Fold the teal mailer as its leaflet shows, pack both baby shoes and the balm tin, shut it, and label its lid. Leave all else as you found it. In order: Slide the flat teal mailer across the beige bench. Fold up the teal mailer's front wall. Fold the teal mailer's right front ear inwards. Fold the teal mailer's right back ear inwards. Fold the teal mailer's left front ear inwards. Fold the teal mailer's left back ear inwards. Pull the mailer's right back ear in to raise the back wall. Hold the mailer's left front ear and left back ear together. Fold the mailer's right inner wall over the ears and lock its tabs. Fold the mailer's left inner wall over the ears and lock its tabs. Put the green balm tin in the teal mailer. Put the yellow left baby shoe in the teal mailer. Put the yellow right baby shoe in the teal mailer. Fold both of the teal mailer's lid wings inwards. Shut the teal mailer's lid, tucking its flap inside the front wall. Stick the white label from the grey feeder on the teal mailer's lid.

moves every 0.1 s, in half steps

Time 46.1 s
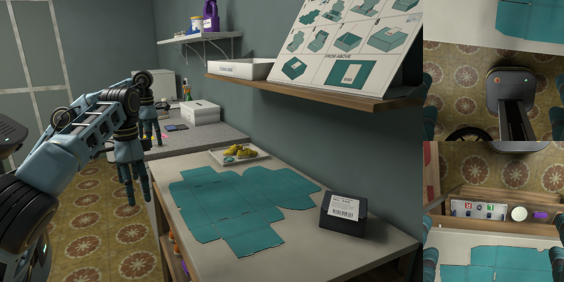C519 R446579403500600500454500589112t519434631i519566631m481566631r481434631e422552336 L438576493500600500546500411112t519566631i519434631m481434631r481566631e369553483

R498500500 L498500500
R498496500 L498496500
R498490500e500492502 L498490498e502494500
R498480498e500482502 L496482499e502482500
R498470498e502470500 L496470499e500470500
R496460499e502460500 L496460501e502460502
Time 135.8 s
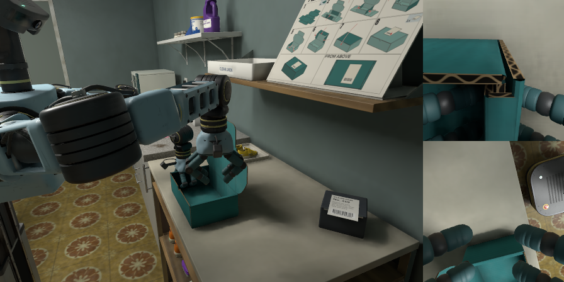C519 R499573393500600501401500489032t519476610i519524609m481524609r481476609e462520326 L469626488500600500463500593025t519522608i519481608m481480608r481520608e408541524

R508484472498480500500 L486398502
L476380512500508500500m500498501
L458378529502522502500
L436394553504542501500i500499500
L415420575509558503500e409460549
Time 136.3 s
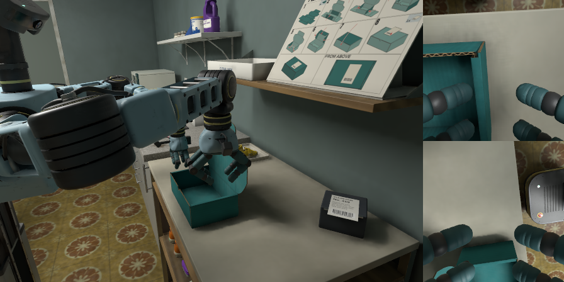C519 R501571389500600500402500480032t519476610i519524609m481524609r481476609e460520324 L464604492501600501472499596033t519525610i519476610m481476609r481525609e399531530

L403442589509570503500
L396454596511574502500
R498498500 L394458598511576502500
L394458598511576502500
L392460598511576504500
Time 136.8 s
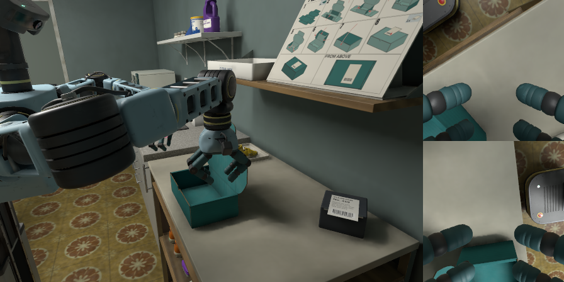C519 R501571390500600500402500480032t519476610i519524609m481524609r481476609e461520324 L444593511503600507523493597034t519525610i519475609m481475609r481525609e373528540

L392460598511576504500
L392460598511576504500
L394458598511576502500
L394460598511576504500
L394460598512576502500
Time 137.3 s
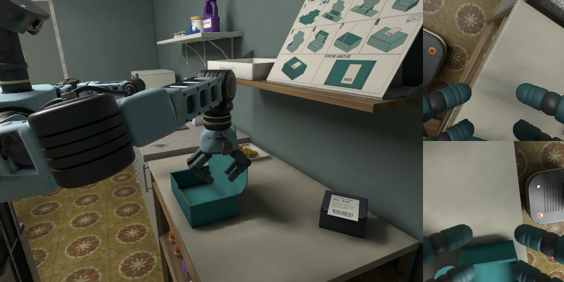C519 R501571390500600500402500480032t519476610i519524609m481524609r481476609e461520324 L423585531507599511569487571034t519525610i519475609m481475609r481525609e343535538

L400462593512572502500e397546454
L410466581511564502500e414544455
L433474561509548503500
L459486535
hold
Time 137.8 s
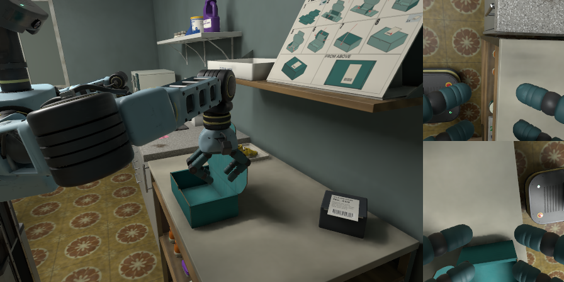C519 R500570390500600500402500480032t519476610i519524609m481524609r481476609e461520324 L407579546512598513592484537034t519525610i519475609m481475609r481525609e327543530

hold
hold
hold
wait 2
R497500496
R499500494 L496498501
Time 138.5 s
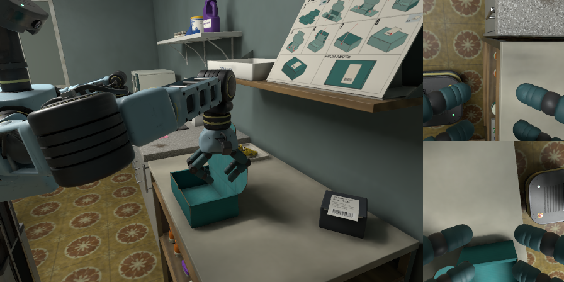C519 R501571390500600500402500480032t519476610i519524609m481524609r481476609e461520324 L406578547511598514592485536034t519525610i519475609m481475609r481525609e326543530

hold
hold
hold
hold
R498502498 L500502498
R498514498e500510500 L500514498e502514502
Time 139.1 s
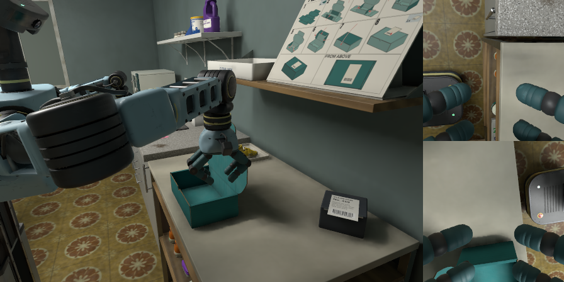C519 R501571389500600500402500480032t519476610i519524609m481524609r481476609e461520324 L406578547511598514592485536034t519525610i519475609m481475609r481525609e326543530

R498532498e500526500 L500532498e502528502
R498550498e500542500 L498550498e500542500
R498558498e500552500 L498556498e498548500
R498558498e500556500 L498558498e500554500
R498556498e500556500 L498556498e500556502
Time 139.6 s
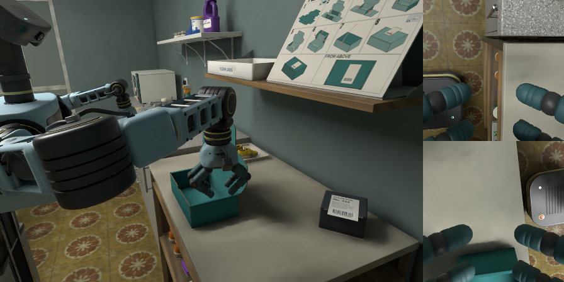C519 R501580389500600500402500480032t519476610i519524609m481524609r481476609e460528324 L406588547511598514592485536034t519525610i519475609m481475609r481525609e326551530

R498552498e500556500 L498552498e502558502
R498544498e500554502 L498542498e505556503
R500526498 L498526498e507542503
Le507520503
hold
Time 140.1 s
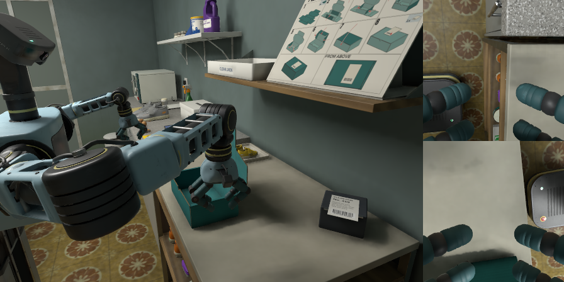C519 R501588389500600500402500480032t519476610i519524609m481524609r481476609e460537324 L406596547511598514592485536034t519525610i519475609m481475609r481525609e326561530

hold
hold
hold
B500503493
R498500498 B500509481
B500517465
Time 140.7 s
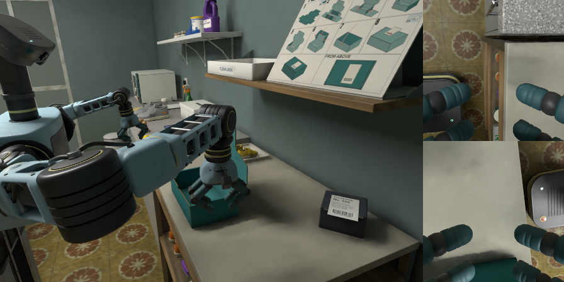C519 R500588387500600500402500483032t519476610i519524609m481524609r481476609e458537323 L408596547511598514593485534034t519525610i519475609m481475609r481525609e328561532

B499523451
B499529439
B500533431
B501535425
B501535423
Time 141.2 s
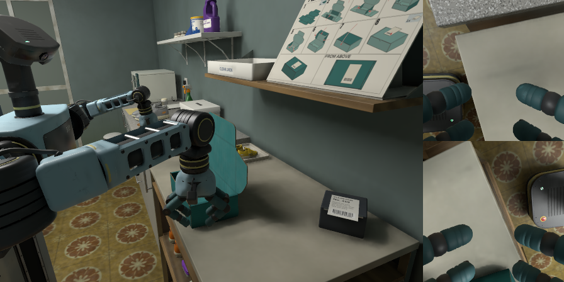C519 R486588374500600500400500504032t519476610i519524609m481524609r481476609e432537320 L432596550514598511598485513034t519525610i519475609m481475609r481525609e351561552

B500535425
B500533431
B500529439
B500523450
B500516464
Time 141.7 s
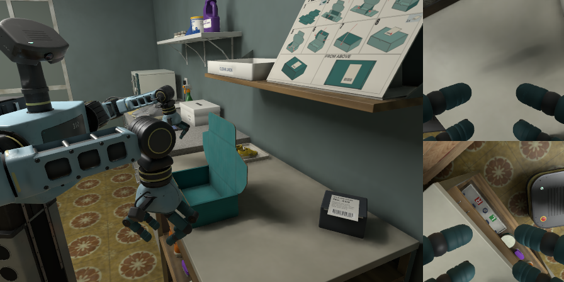C519 R470588362500600500404500528032t519476610i519524609m481524609r481476609e404537322 L458596546516598507598485490034t519525610i519475609m481475609r481525609e379561567

B500509480
hold
hold
hold
hold
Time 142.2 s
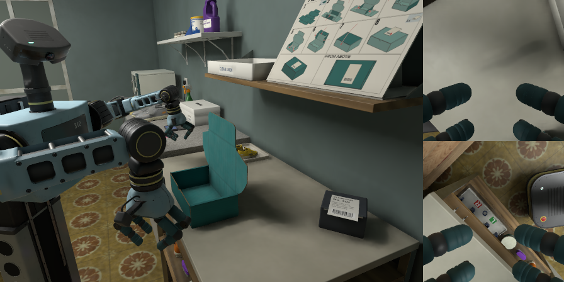C519 R467588360500600500405500531032t519476610i519524609m481524609r481476609e400537323 L462596544516598507598485486034t519525610i519475609m481475609r481525609e384561568

hold
hold
Lt500504506i500496506m500495506r500504506
Lt500516515i500484516m500483516r500516516
Lt500529520i500469521m500469521r500530521
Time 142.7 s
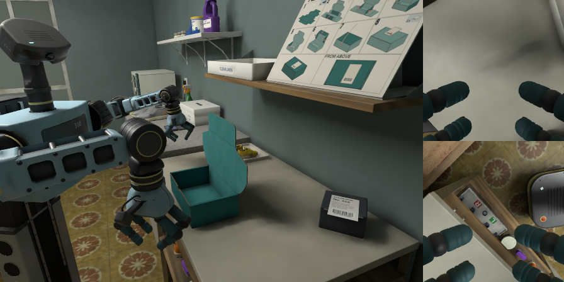C519 R467588360500600500405500531032t519476610i519524609m481524609r481476609e400537323 L462596545516598507598485486045t519531617i519470616m481470616r481530616e384561568

Lt500531514i500465515m500465515r500535515
Lt500524506i500477507m500477507r500523507
Li500486501m500487501r500514501
hold
hold
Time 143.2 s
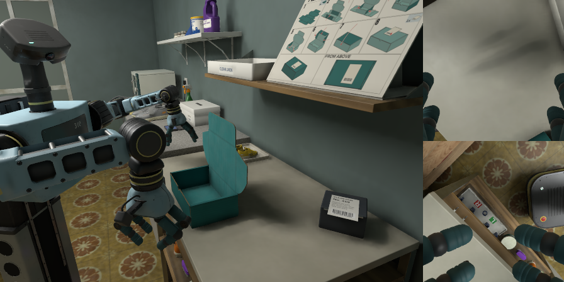C519 R467588360500600500405500531032t519476610i519524609m481524609r481476609e400537323 L462596545516598507598485486112t519566631i519434631m481435631r481566631e384561568

Lm500499500
Rt500496506i500504506m500504506r500496506
Rt500484516i500516517m500516517r500484517
Rt500471520i500531521m500531521r500469521
Rt500468514i500536515m500536515r500464515
Rt500475505i500524507m500524507r500476507
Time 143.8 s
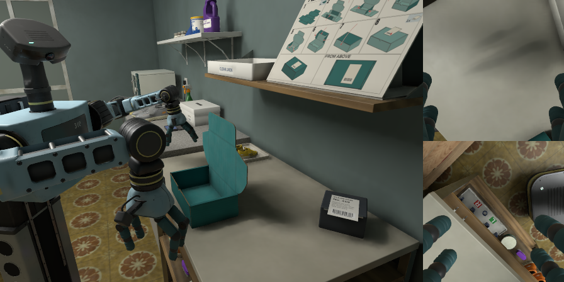C519 R467588360500600500405500531088t519447630i519552630m481552630r481448630e400537323 L462596545516598507598485486112t519566631i519433631m481434631r481566631e384561568

Ri500514501m500514501r500486501
Ri500506500
Rt500498500
Rt500504501i500495500m500496500r500505500 L502500500500498500500t500496500i500505500m500505500r500495500
Rt500513500i500488500m500488500r500512500 L532508497498490502500t500488500i500513500m500512500r500488500
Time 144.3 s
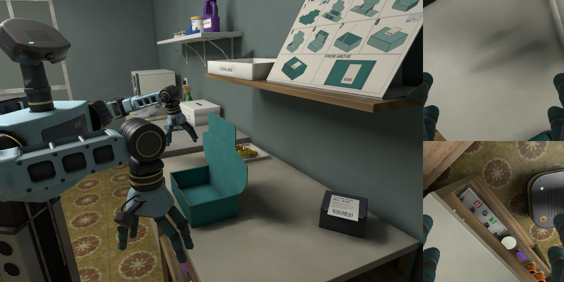C519 R467588360500600500405500531110t519437631i519563631m481563632r481437631e400537323 L462596545516598507598485487111t519563632i519436632m481437631r481564632e384561568

Rt500512500i500488500r500512500 L572520492497478507500m500511500
Rt500511500i500489500m500490500r500511500 L612532490493466509500t500490499i500510499m500511499r500490499
Rt500511500i500489500m500490500r500511500 L638540488494458511500t500490499i500510499m500511499r500490499
Rt500512500i500489500m500489500r500511500 L650544486492452511500t500489500i500511500m500511500r500489500
Rt500511500i500489500m500490500r500511500 L652542486494452511500t500488500i500512500m500512500r500488500
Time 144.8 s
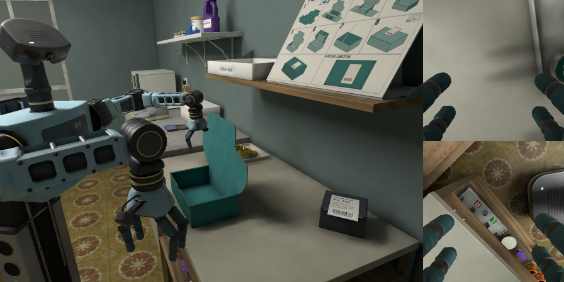C519 R467588360500600500405500531072t519457631i519545632m481546632r481455631e400537323 L486603543506600505599494513075t519545631i519454631m481454631r481547631e407551566

Rt500511500i500489500m500490500r500511500 L651542492493456509500t500488500i500512500m500513500r500488500e658460424
Rt500512500i500489500m500490500r500511500 L646540499495462507500t500495500i500511500m500510500r500489500
Rt500512500i500489500m500489500r500511500 L628534512498474502500t500497500i500506500r500494500
Rt500512500i500488500m500489500r500512500 L604528520t500497500
Rt500506500i500488500m500488500r500512500 L566516518t500496500i500504500m500505500r500495500
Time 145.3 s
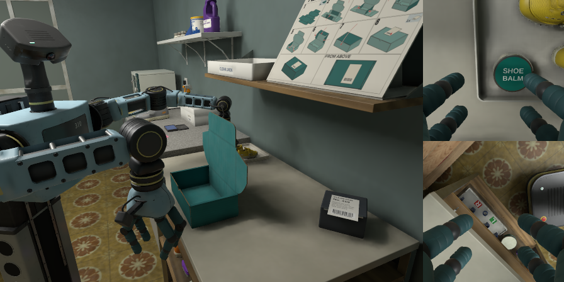C519 R467588360500600500405500531038t519475631i519529632m481531632r481471632e400537323 L513611544499600502594500533054t519535631i519465631m481466631r481535631e435547550

Rt500506499i500494499m500488499r500506499 L532508511t500492499i500512498m500512498r500488498
Ri500494499m500493499r500506499 Lt500498500i500504500m500504500r500496500
Rt500502499m500497499r500503499 Lt500501500i500498500m500497500r500502500
Rt500505499i500491498m500493498r500509498
Rt500501500i500498500m500497500r500502500 Lt500502500
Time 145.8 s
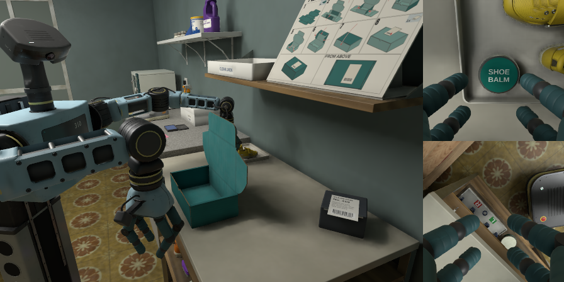C519 R467588360500600500405500531022t519481630i519519630m481520630r481481630e400537323 L515612545501600503594498533049t519533631i519468631m481468631r481532631e439548546

Rt500505499i500492498m500491498r500508498
Rt500498501i500502501m500502501r500498501
Ri500503501m500503501r500497501
hold
hold
hold
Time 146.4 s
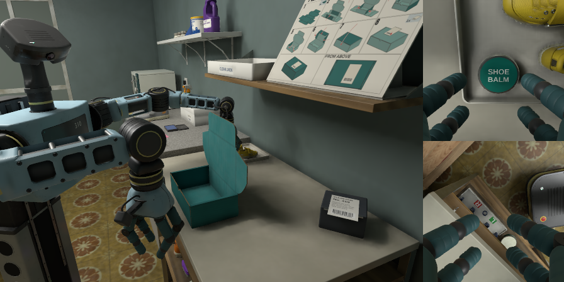C519 R467588360500600500405500531025t519479631i519521631m481521631r481479631e400537323 L515612545501600503594498533050t519533631i519467631m481467631r481533631e439548546

L501526508
L505552515
L505566515
L504558512
L501538504
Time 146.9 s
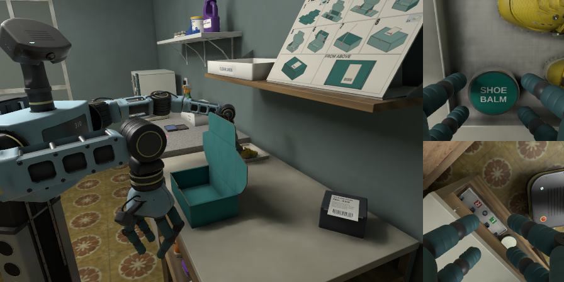C519 R467588360500600500405500531025t519479631i519521631m481521631r481479631e400537323 L517622547500600503594499533050t519533631i519467631m481467631r481533631e440551544

hold
hold
Lt500495500i500505500m500505500r500495500
hold
Lt500495500i500505500m500505500r500495500
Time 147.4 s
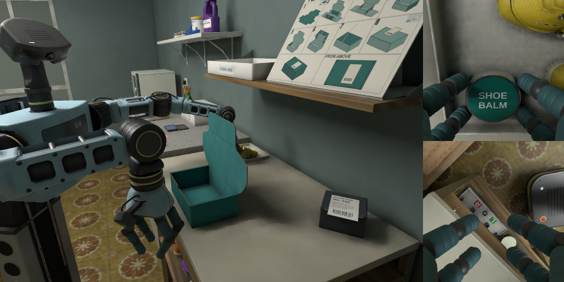C519 R467588360500600500405500531025t519479631i519521631m481521631r481479631e400537323 L517623548501600503594498533043t519529631i519471631m481471631r481529631e441553544

Lt500495500i500505500m500505500r500495500
Lt500495500i500505500m500505500r500495500
Lt500499500i500501500m500501500r500499500
Lt500496499i500507499m500507499r500493499
Lt500492497i500514496m500514496r500487496
Lt500489497i500518495m500518495r500483495
hold
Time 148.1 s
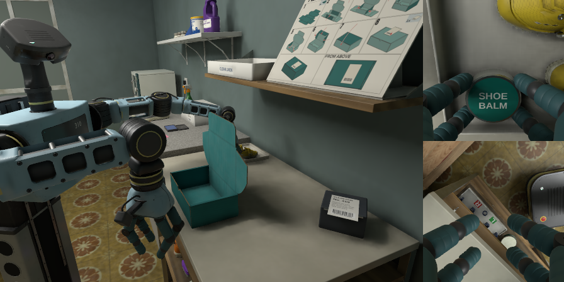C519 R467588360500600500405500531025t519479631i519521631m481521631r481479631e400537323 L517623548501600503594498533036t519526630i519474631m481474631r481526631e441553544

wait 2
L493472497
L485444494
L468412487
L444398481500498500500
L412410472
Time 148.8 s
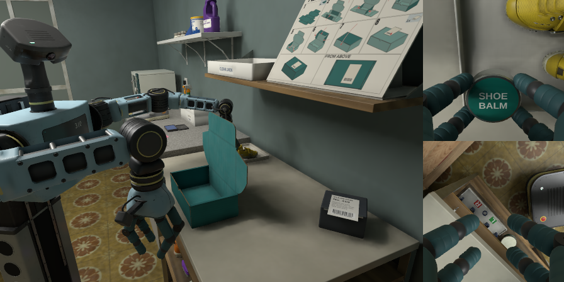C519 R467588360500600500405500531025t519479631i519521631m481521631r481479631e400537323 L513612546501600503594498533036t519526630i519474631m481474631r481526631e436548549

L385432464
L365452457498498502500
L357462452498498502500
L355466453498496502500
L354468451
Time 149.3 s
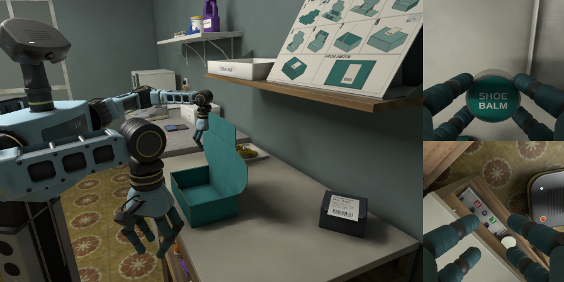C519 R467588360500600500405500531025t519479631i519521631m481521631r481479631e400537323 L488601538502600503594497535036t519526630i519474631m481474631r481526631e415548563

L356468448
L365470439499498504500
L397474413
L437482387499498504500
L484492365
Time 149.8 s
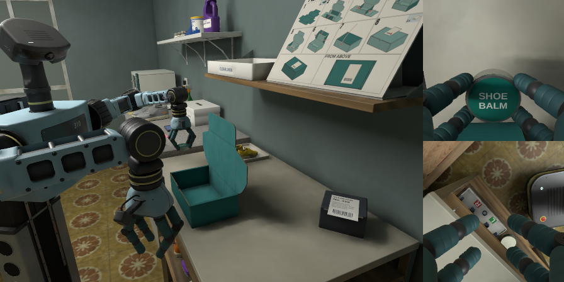C519 R467588360500600500405500531025t519479631i519521631m481521631r481479631e400537323 L464595523502600503593497536036t519526630i519474631m481474631r481526631e403552567

L518500357e611448458
L539506354
L548510357
L554520360
L556534367
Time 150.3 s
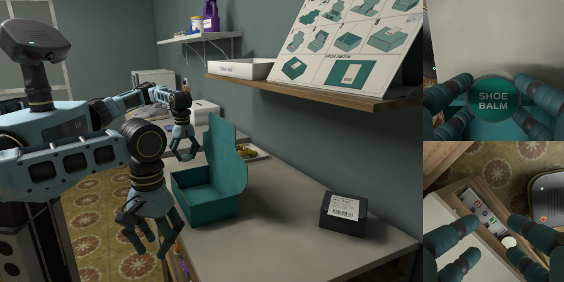C519 R467588360500600500405500531025t519479631i519521631m481521631r481479631e400537323 L471597495500600504593499537036t519526630i519474631m481474631r481526631e427542556

L550568395
L537598425e566512435
L522614460
L510608484
L504588497
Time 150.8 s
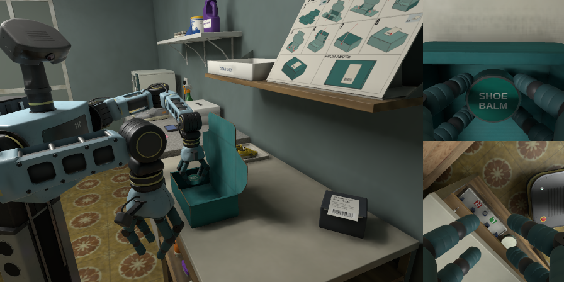C519 R467588360500600500405500531025t519479631i519521631m481521631r481479631e400538323 L478614480499600503593499537036t519526630i519474631m481474631r481526631e441543543

L500566500
L500542500
hold
hold
hold
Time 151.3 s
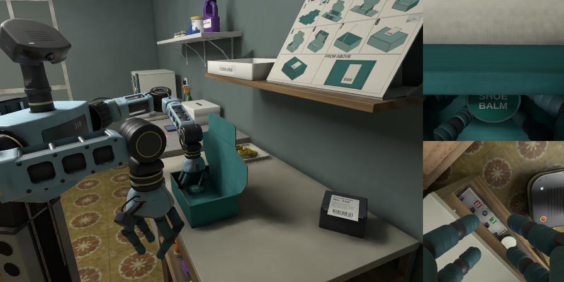C519 R467588360500600500405500531025t519479631i519521631m481521631r481479631e400538323 L479623479500600503593499537036t519526630i519474631m481474631r481526631e442547542

hold
Lt500493499i500512497m500512497r500488497
Lt500498499i500504499m500504499r500496499
Lt500501500i500499500m500499500r500501500
Lt500503500i500497500m500497500r500503500
Lt500505500i500495500m500495500r500505500
Lt500508500i500492500m500492500r500508500
hold
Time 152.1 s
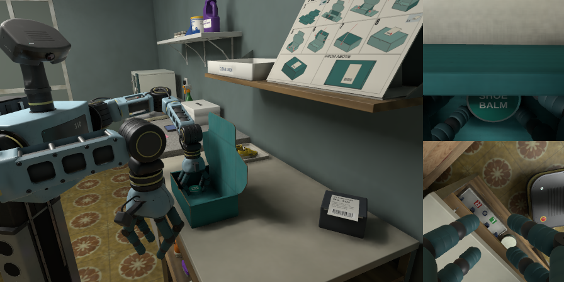C519 R467588360500600500405500531025t519479631i519521631m481521631r481479631e400538323 L479623479500600503593499537047t519532631i519468631m481469631r481531631e442547542

Lt500503500i500496500m500496500r500504500
Li500499500m500499500
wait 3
L498492500
L496462501
L494424501
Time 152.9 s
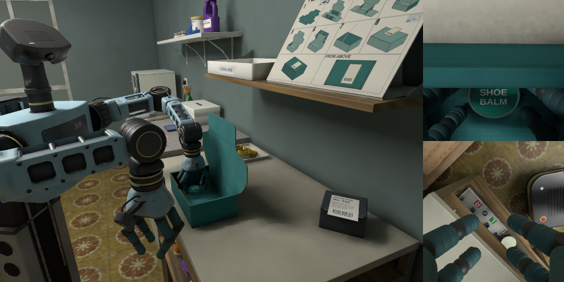C519 R467588360500600500405500531025t519479631i519521631m481521631r481479631e400538323 L479620479500600503593499537054t519535631i519465631m481465631r481535631e442546542

L492386499
L486368504
L473378533
L458404568t500499500i500502500m500502500r500498500
L446440602502506500500t500495500i500507499m500507499r500493499e415498576
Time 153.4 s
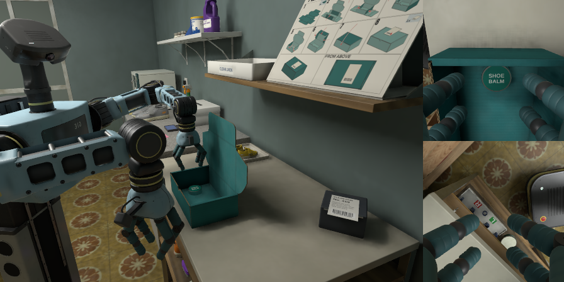C519 R467588360500600500405500531025t519479631i519521631m481521631r481479631e400538323 L474598485501600502593498537052t519534631i519466631m481466631r481534631e435540548

L440466619504516499500t500499500i500501500m500501500r500499500
L446484618508540497500
L452492607510564496500
L461498599513584494500
L465500595515592492500
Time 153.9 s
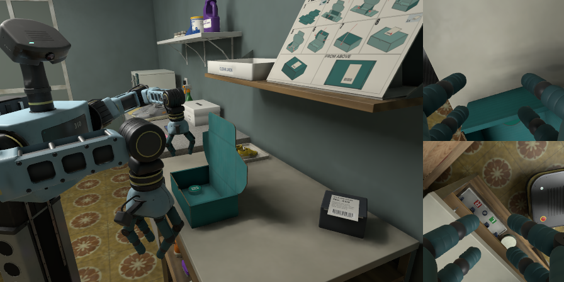C519 R467588360500600500405500531025t519479631i519521631m481521631r481479631e400538323 L465594508506600506600494501051t519534631i519467631m481467631r481533631e415546563

L467500595515594492500
L471500594515594492500
L482502592517594491500
L498504589515590492500
L527508595515576494500
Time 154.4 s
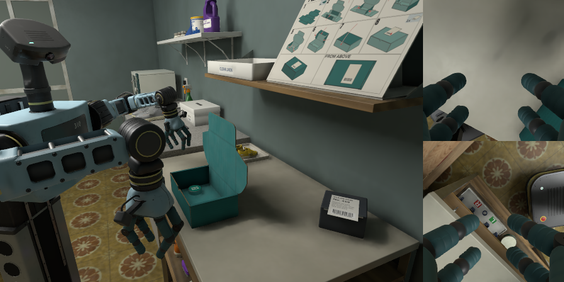C519 R467588360500600500405500531025t519479631i519521631m481521631r481479631e400538323 L462595527517598507579490439051t519534631i519466631m481467631r481533631e395556569

L557510602512560496500e478518500
L586514604512546498500
L607516598510538498500
L618518590510534498500
L622518588510534498500
